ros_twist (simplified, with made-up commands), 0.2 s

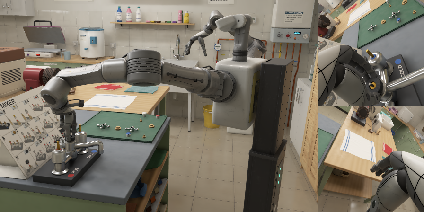R 445 -401 1238, 0 0 -100, 100 0 0, 104, tips 9 -10 133, 25 112 135, 7 113 135, -11 113 131. L 529 569 1001, 0 1 -100, -58 81 1, 28, tips 15 -27 134, 26 -70 135, 8 -71 135, -11 -47 60. Base. Camera -352 1360 1464, 49 -82 -28, -85 -52 2

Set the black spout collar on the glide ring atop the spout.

right_twist: {linear: {x: 0.001, y: 0.002, z: 0.000}, angular: {x: 0.00, y: 0.00, z: 0.00}}
right_gripper: {position: 0.104}
right_thumb: {thumb_x: 0.000, thumb_y: 0.000, thumb_z: 0.000}
right_index: {index_x: 0.000, index_y: 0.000, index_z: 0.000}
right_middle: {middle_x: 0.000, middle_y: 0.000, middle_z: 0.000}
right_ring: {ring_x: 0.000, ring_y: 0.000, ring_z: 0.000}
left_twist: {linear: {x: -0.005, y: -0.004, z: -0.002}, angular: {x: -0.01, y: -0.01, z: -2.02}}
left_gripper: {position: 0.013}
left_thumb: {thumb_x: 0.000, thumb_y: 0.000, thumb_z: 0.000}
left_index: {index_x: 0.000, index_y: 0.000, index_z: 0.000}
left_middle: {middle_x: 0.000, middle_y: 0.000, middle_z: 0.000}
left_ring: {ring_x: 0.000, ring_y: 0.000, ring_z: 0.000}
cmd_vel: {linear: {x: 0.000, y: 0.000}, angular: {z: 0.00}}
